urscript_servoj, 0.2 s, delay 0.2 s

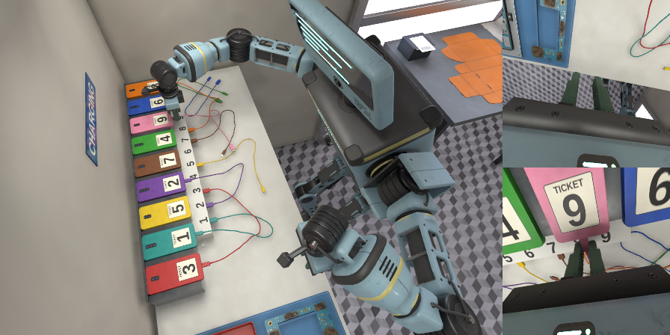R joints 119 43 -89 67 91 -92 24, 621 -359 960, 1 1 -100, -1 -100 -1, 11. L joints 136 72 -81 124 110 -110 54, 370 342 1092, 1 2 -100, -2 -100 -2, 23. Torso joints 408. Base. Camera 566 494 1857, -15 -51 -85, -96 29 0
servoj([2.0684, 0.7542, -1.5447, 1.1719, 1.5801, -1.6134, 0.4263]) # right
rq_move(229) # right
servoj([2.3784, 1.2613, -1.4146, 2.1602, 1.9256, -1.9131, 0.9422]) # left
rq_move(201) # left
set_torso([0.408])
set_base([0.000, 0.000, 0.0000])

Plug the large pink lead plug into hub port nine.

rq_move(192) # right
set_base([0.000, 0.000, 0.0001])
